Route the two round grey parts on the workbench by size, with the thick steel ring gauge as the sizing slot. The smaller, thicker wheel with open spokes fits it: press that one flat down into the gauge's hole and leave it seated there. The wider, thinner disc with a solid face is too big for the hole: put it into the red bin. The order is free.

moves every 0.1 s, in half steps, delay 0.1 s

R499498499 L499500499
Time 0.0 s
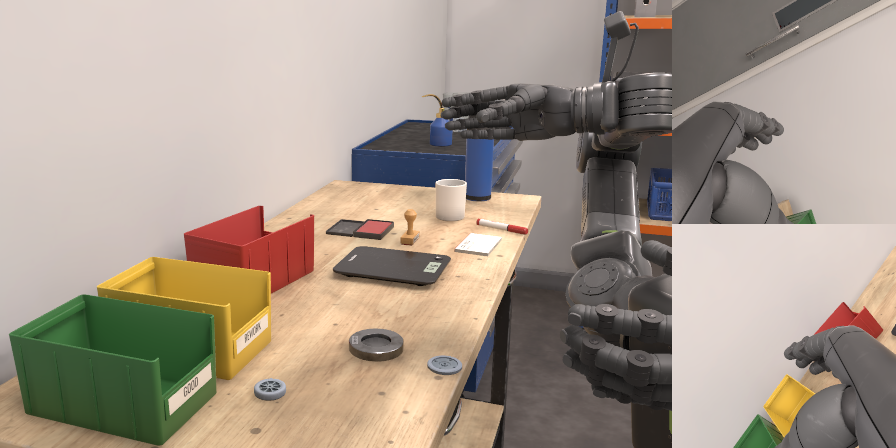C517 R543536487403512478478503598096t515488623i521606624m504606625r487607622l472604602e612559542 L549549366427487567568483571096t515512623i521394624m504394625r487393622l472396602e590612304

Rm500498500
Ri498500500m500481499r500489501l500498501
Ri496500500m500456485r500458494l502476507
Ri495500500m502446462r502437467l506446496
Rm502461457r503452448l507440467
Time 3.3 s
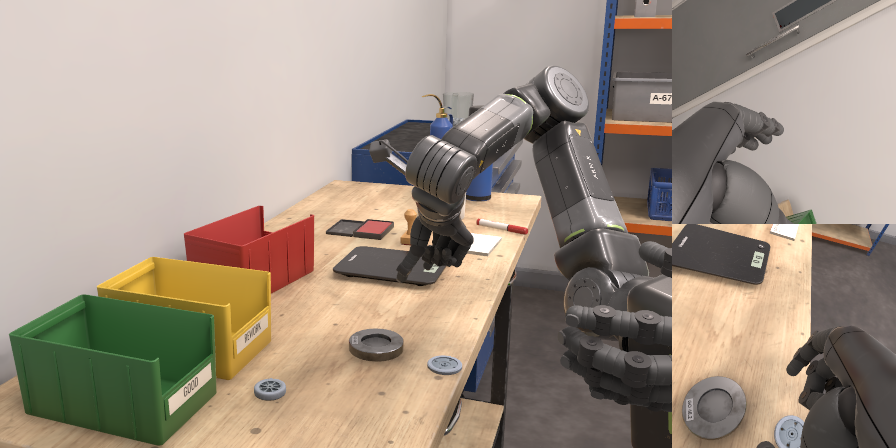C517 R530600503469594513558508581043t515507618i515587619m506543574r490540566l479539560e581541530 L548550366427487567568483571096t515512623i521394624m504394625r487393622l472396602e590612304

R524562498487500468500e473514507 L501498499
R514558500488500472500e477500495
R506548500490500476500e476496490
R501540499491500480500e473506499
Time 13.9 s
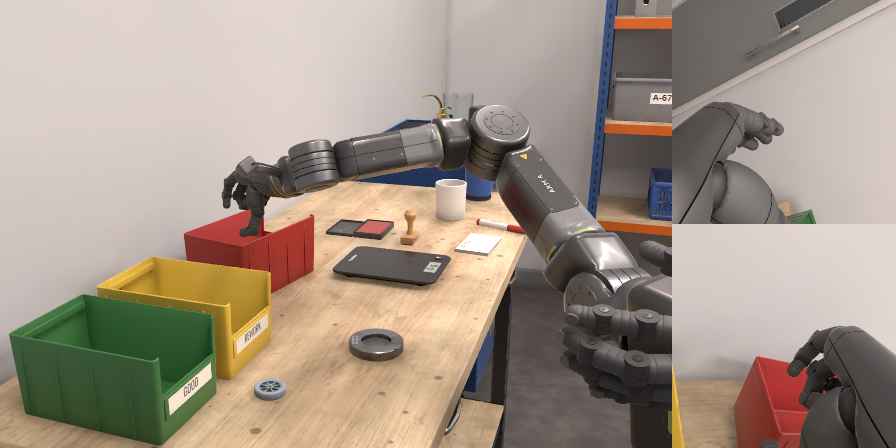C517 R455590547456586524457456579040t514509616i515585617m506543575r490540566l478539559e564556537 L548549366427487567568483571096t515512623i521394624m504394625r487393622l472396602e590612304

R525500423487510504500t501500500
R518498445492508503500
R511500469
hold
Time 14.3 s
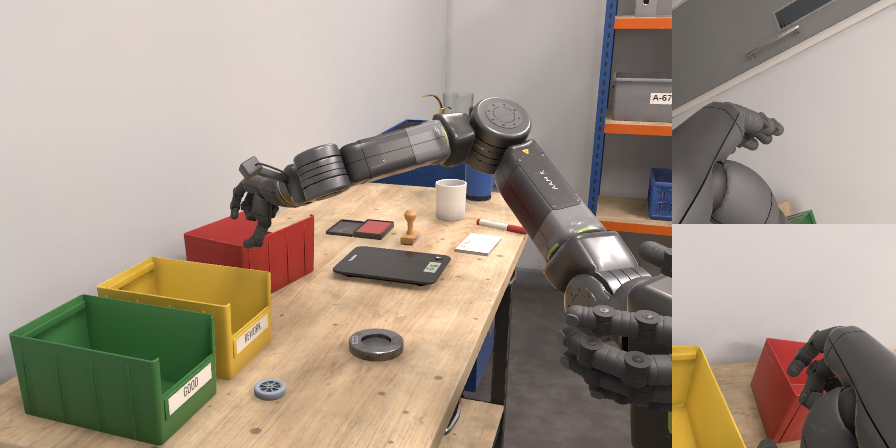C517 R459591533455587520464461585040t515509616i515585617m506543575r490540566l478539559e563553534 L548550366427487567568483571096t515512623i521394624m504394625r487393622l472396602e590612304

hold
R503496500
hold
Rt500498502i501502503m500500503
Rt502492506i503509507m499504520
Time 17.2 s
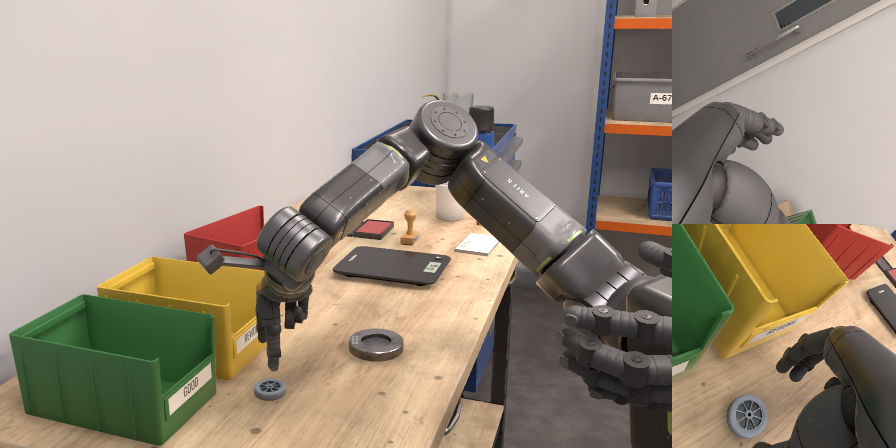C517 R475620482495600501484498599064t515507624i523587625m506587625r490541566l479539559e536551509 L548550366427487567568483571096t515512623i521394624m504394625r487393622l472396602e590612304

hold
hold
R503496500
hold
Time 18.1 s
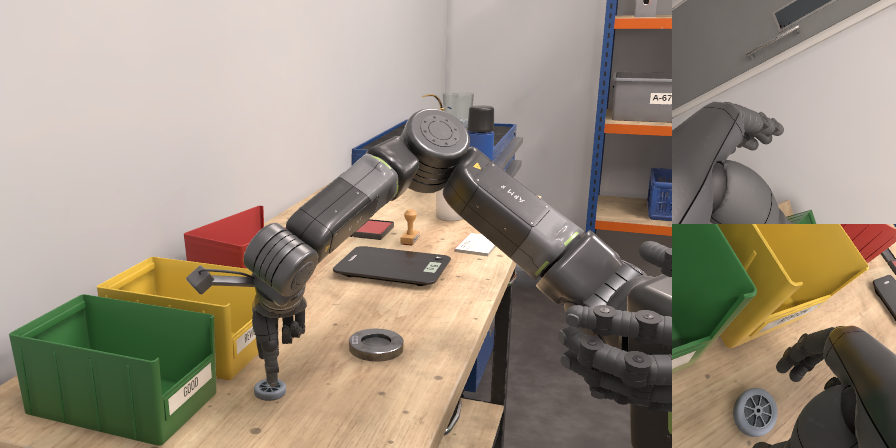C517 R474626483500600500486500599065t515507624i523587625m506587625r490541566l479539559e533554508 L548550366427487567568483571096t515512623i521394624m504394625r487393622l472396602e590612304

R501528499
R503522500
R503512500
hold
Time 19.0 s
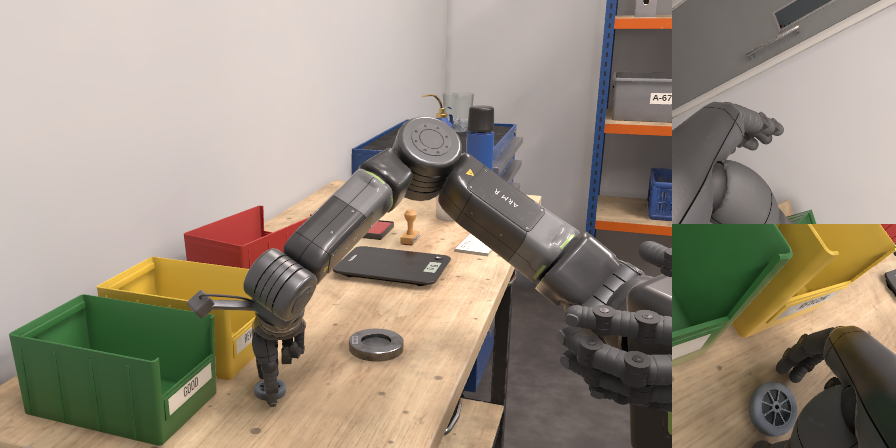C517 R474633483500600500486500599059t515510624i523584625m506584625r490541566l479539559e531556507 L548550366427487567568483571096t515512623i521394624m504394625r487393622l472396602e590612304

Rt500504500i500495500m500495500
Rt500504500i500495500m500495500
Rt500504500i500495500m500495500
Rt500504500i500495500m500496500
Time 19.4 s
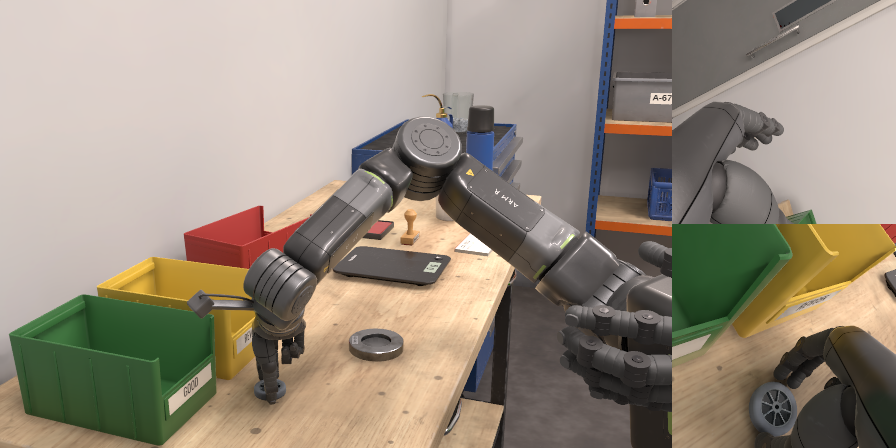C517 R474633483500600500486500599047t515516624i523578625m506578625r490541566l479539559e531556507 L548550366427487567568483571096t515512623i521394624m504394625r487393622l472396602e590612304

Rt500504500i500495500m500496500
Rt500499500i500495500m500496500
Rt500501500i500499500m500500501
Rt500507499i500498500m500499500r500500499
Rt501514498i500497499m500496499r500500497l500500497
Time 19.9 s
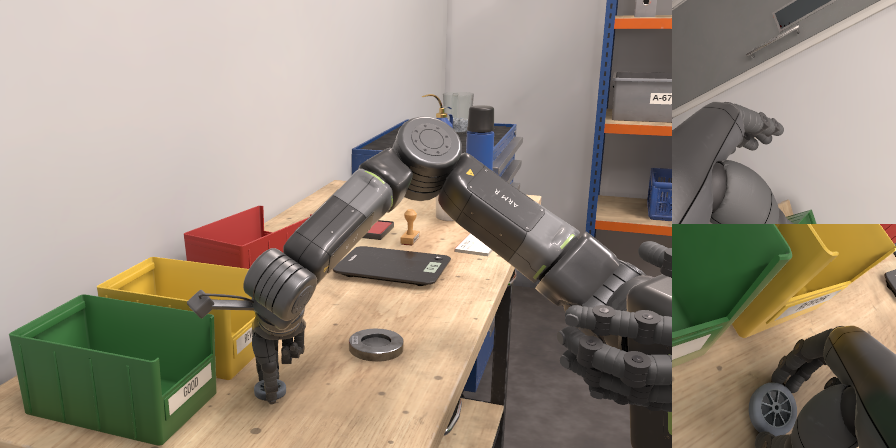C517 R474633483500600500486500599043t515516625i524574626m506574626r490541566l479539559e531556507 L548550366427487567568483571096t515512623i521394624m504394625r487393622l472396602e590612304

Rt501514498i499494499m500495498
Rm500494498r500500497l501500497
Rt501513498i499492499m500492498r500500497l501501498
Rl501501498
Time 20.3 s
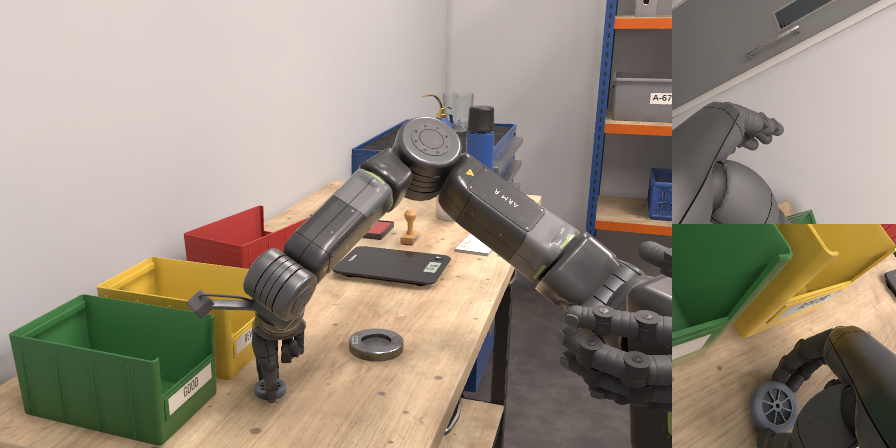C517 R474633483500600500486500599041t515519624i523574626m506574625r491540562l479539556e531556507 L548550366427487567568483571096t515512623i521394624m504394625r487393622l472396602e590612304

Rt501514498r499500497l500500498
hold
Rm500494498r500501497l500500498
R501496499
R501490499
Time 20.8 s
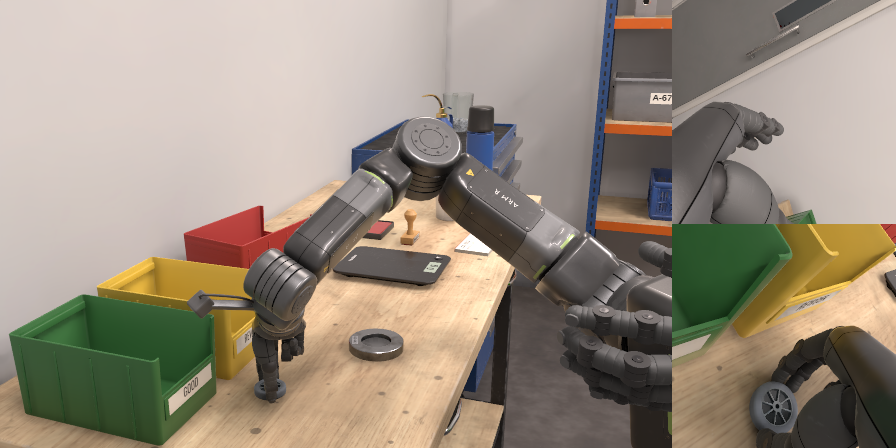C517 R474633483500600500486500599040t515518625i524573626m506574625r490541558l479540553e531556507 L548550366427487567568483571096t515512623i521394624m504394625r487393622l472396602e590612304

R501484499r499501499l500501499
R503474500
R503466500500500503500
R506450500502498513500r500501499l500501499
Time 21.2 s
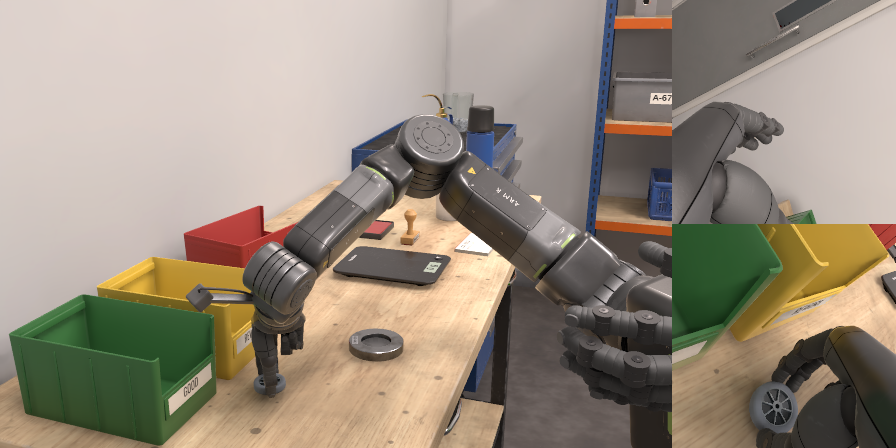C517 R474630483500600500485500599040t515518625i524573626m506574625r490542557l478541552e532555507 L548550366427487567568483571096t515512623i521394624m504394625r487393622l472396602e590612304

R510440501506494523500
R524432512507492530500e546478539
R540436525507492532500
R558446540507492532500
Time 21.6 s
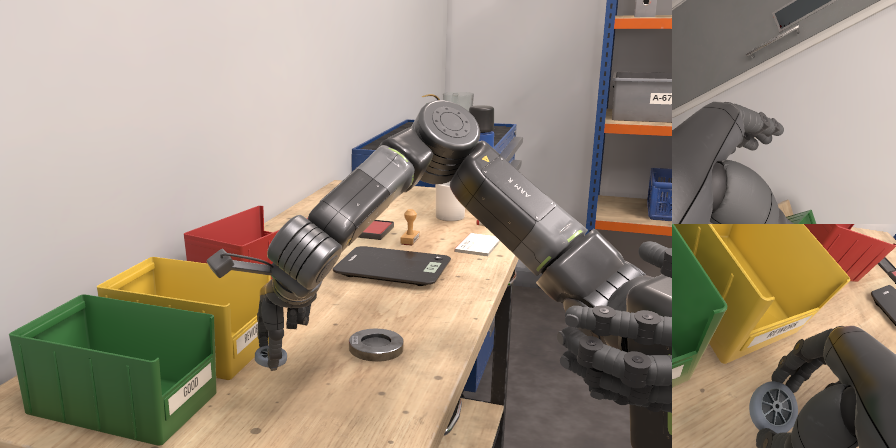C517 R476619485485599503482494598040t515518625i524573626m506574625r490543556l478542551e538551511 L548550365427487567569483571096t515512623i521394624m504394625r487393622l472396602e590612304

R573460552510492530500
R583472561512490523500e586508578
R590478568513490513500e598504571
R593484571511490500500e612494560
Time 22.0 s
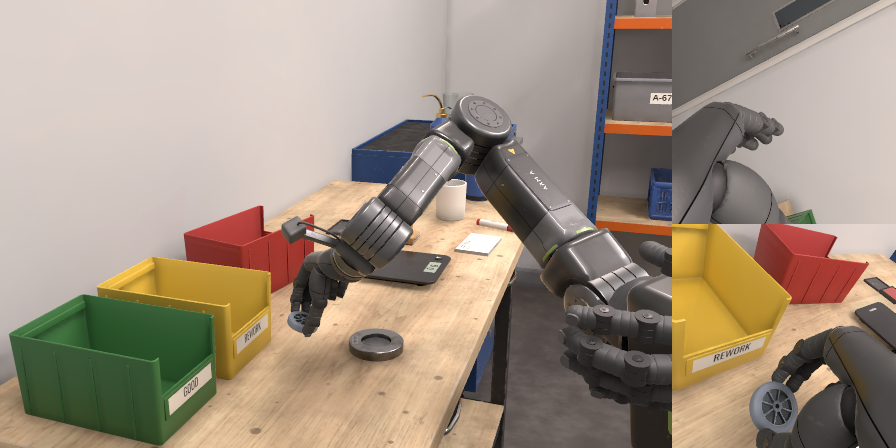C517 R489611495467594508478484596040t515518625i524573626m506574625r490543556l478542551e553551526 L548550366427487567569483571096t515512623i521394624m504394625r487393622l472396602e590612304

R594490573510490490500e615502554
R588498570504490482500e614518553
R577506564498492476500e602526544
R560520553494492469500
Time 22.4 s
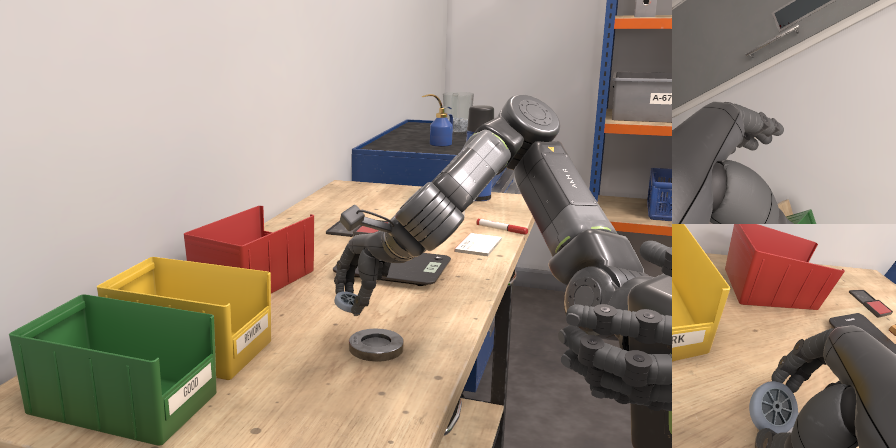C517 R506610509472595509469482594040t515518625i524573626m506574625r490543556l478542551e575552538 L549549366427487567569483571096t515512623i521394624m504394625r487393622l472396602e590612304

R544530541493492468500
R524540524493494470500
R510544513493496476500
R501542504493496479500
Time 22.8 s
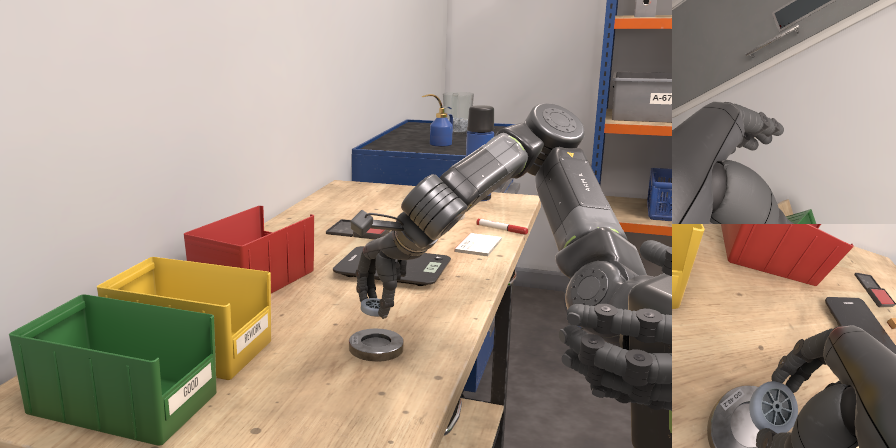C517 R515617516491600503462494592040t515518625i524573626m506574625r490543556l478542551e587557543 L549549366427487567569483571096t515512623i521394624m504394625r487393622l472396602e590612304

R499532501496496484500
R499518499498498490500
hold
hold
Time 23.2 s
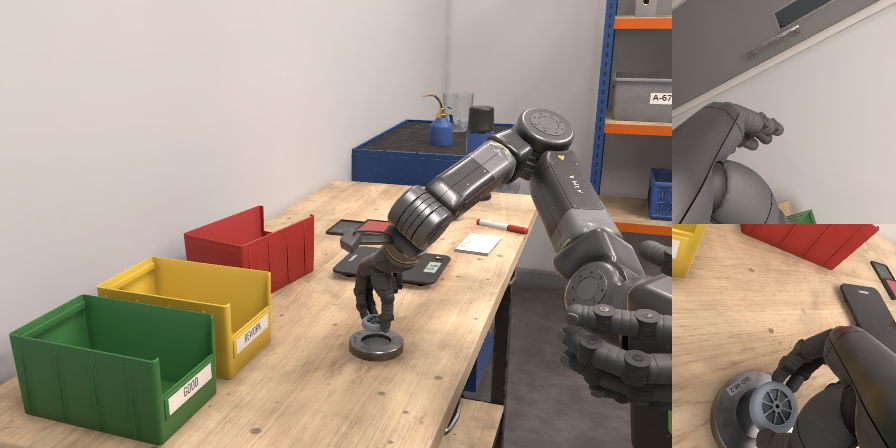C517 R515623516500600500460500592040t515518625i524573626m506574625r490543556l478542551e583558544 L548549366427487567568483571096t515512623i521394624m504394625r487393622l472396602e590612304

hold
hold
R503510500499500504500
R503522500
R503524500499500504500
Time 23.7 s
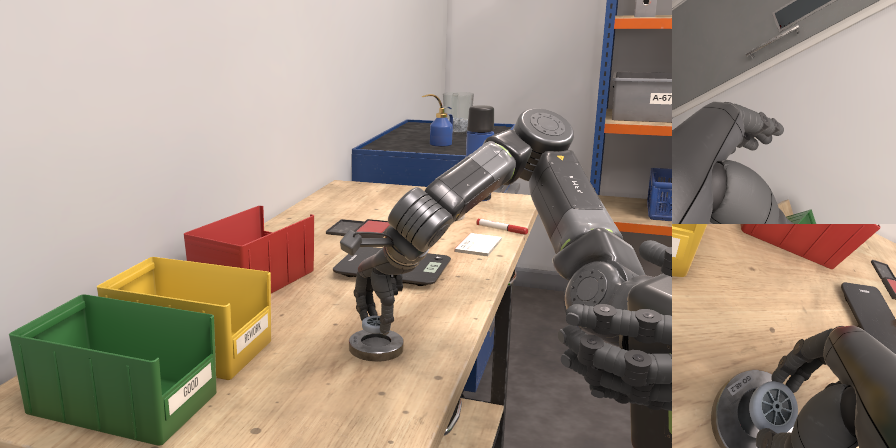C517 R515625516499600500460500592040t515518625i524573626m506574625r490543556l478542551e583559544 L548549366427487567568483571096t515512623i521394624m504394625r487393622l472396602e590612304

R501518499
R501510499
hold
hold
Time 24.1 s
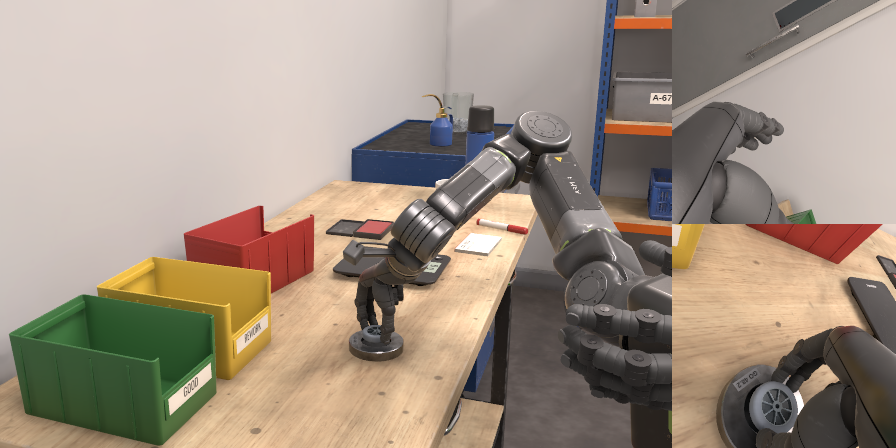C517 R515628517498600499460500592040t515518625i524573626m506574625r490543556l478542551e583560544 L548549366427487567568483571096t515512623i521394624m504394625r487393622l472396602e590612304

hold
R501500499
R501502499
R501504499
R501504499
hold
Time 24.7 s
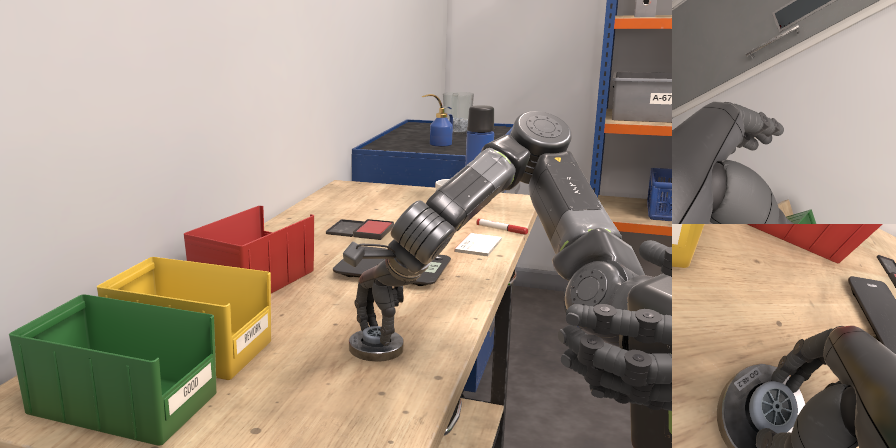C517 R515629517498600499460500592040t515518625i524573626m506574625r490543556l478542551e583560544 L548549366427487567568483571096t515512623i521394624m504394625r487393622l472396602e590612304

R501502499
hold
Rt502514497i499492498m499495499
hold
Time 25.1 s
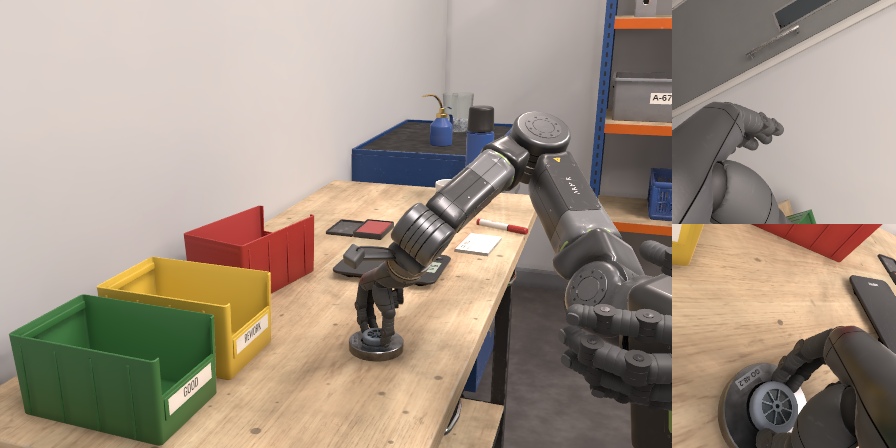C517 R515629517498600499460500592040t516519624i524573625m506574625r490543556l478542551e583560545 L548549366427487567568483571096t515512623i521394624m504394625r487393622l472396602e590612304

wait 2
Rt501507499i500496499m500497499
R501496499t500500501i500499500m501500500
R500494497t500499500i500501500m500501500
R500492497t500499500i500502500m500502500
R501488499t500498500i500502500m500502500
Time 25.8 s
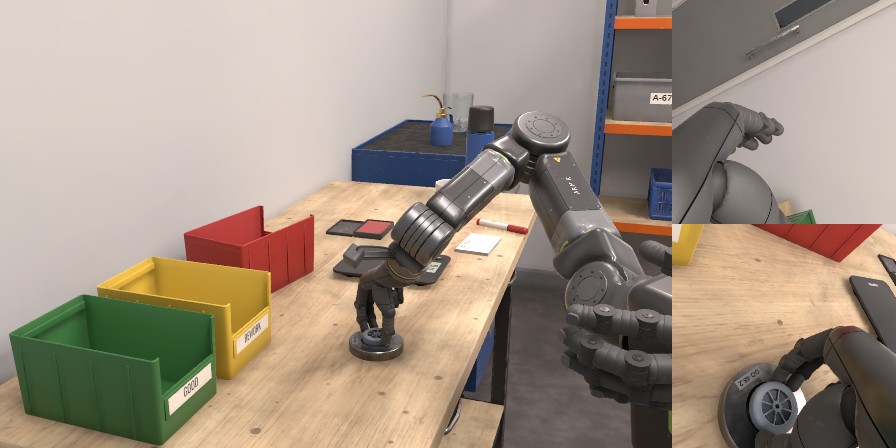C517 R515629517498600499460500592044t515517625i524575625m506575625r490543556l478542551e583560545 L548549366427487567568483571096t515512623i521394624m504394625r487393622l472396602e590612304

R501484499t500497500i500503500m500503500
R500482500i500503500r500499501l500499501
R500484500t500499500r500497503
R501488499m500501500r500498506l501498505
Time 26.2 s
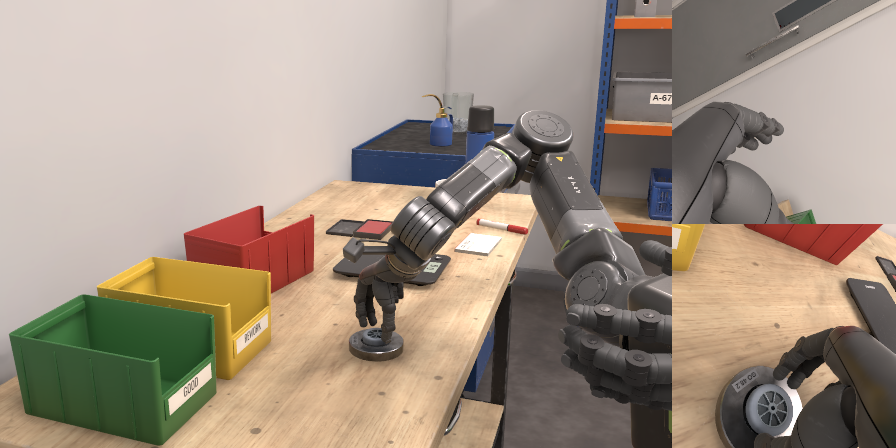C517 R515627517498600499460500592049t515514624i524578625m506579625r490542557l478541551e583559544 L549549366427487567568483571096t515512623i521394624m504394625r487393622l472396602e590612304

Ri500501500l501499503
Rr500500503l501499505
Rr500500502l500499504
Rr500500502l500499504
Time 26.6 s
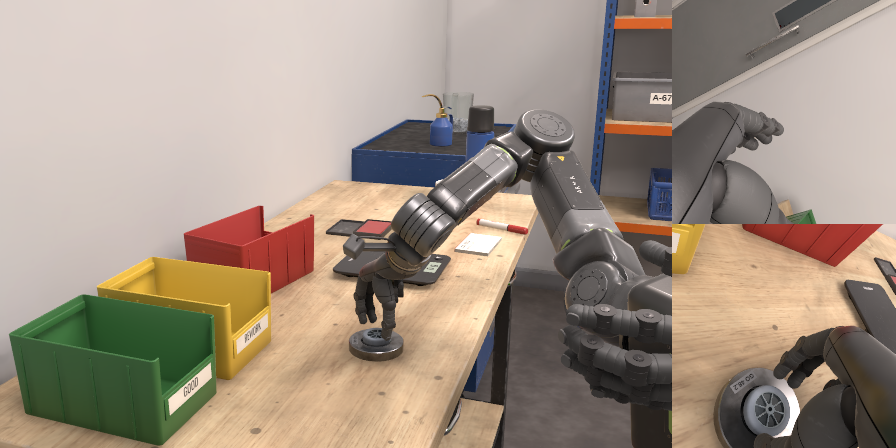C517 R515626517498600499460500592050t515514625i524579625m506579625r490540562l479539557e584559544 L548549366427487567568483571096t515512623i521394624m504394625r487393622l472396602e590612304

Rt500506500i500494500m500495500r500500503
Rt500512500i500489500m500489500
Rt500512500i500488500m500488500r500500502
Rt500503499i500498499m500498499
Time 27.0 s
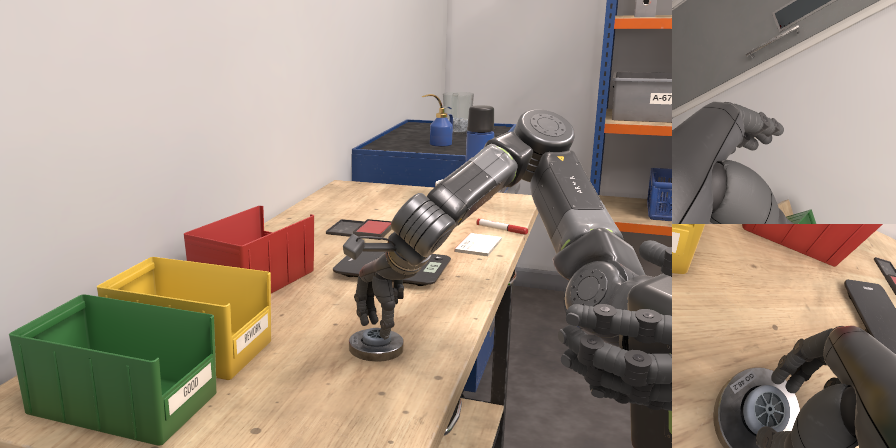C517 R515626517498600499460500592034t515522625i524571625m506571625r490540565l478539560e584559544 L548549366427487567568483571096t515512623i521394624m504394625r487393622l472396602e590612304

Rt501518495i499491498m500492497r500501498l501501498
Rt499503500i500497500m500496500r500501500l501500500
Rm500498501r500500501
Rt500504499i499498500m500498500r500500501
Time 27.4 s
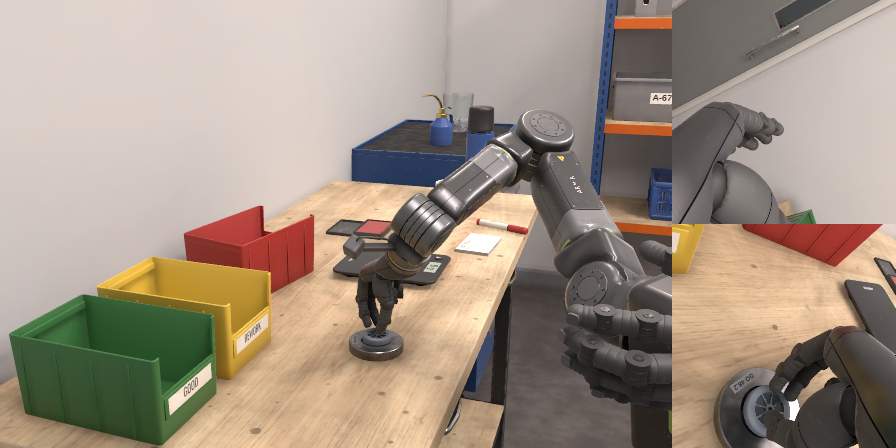C517 R515626517498600499460500592017t515532623i524564625m506564624r490541565l479539559e584559544 L548549366427487567568483571096t515512623i521394624m504394625r487393622l472396602e590612304

Rt503523492i498488497m500489496r500500497l500500498
Rt501504499i500498499m500498499r500500499l500500499
Rt499489503i501505501m500504502r500500501l500500501
hold
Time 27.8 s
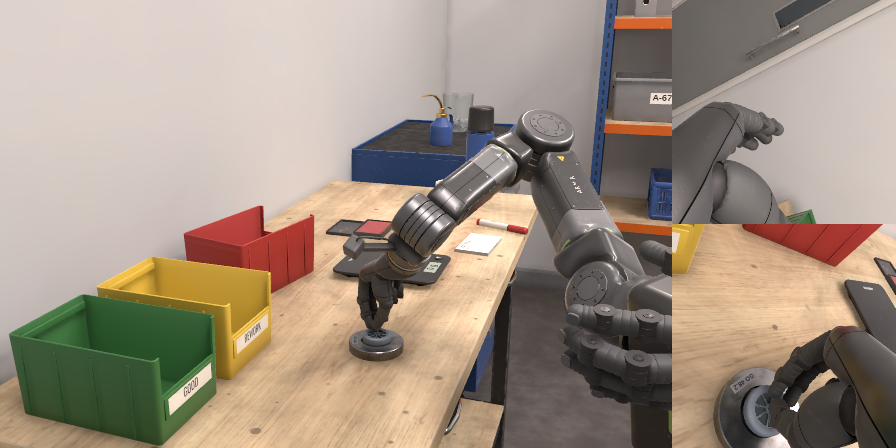C517 R515626517498600499460500592003t516541621i523559624m506560623r490540564l479539558e584559544 L548549366427487567568483571096t515512623i521394624m504394625r487393622l472396602e590612304

R501500499
R501502499
R501504499
R500504497
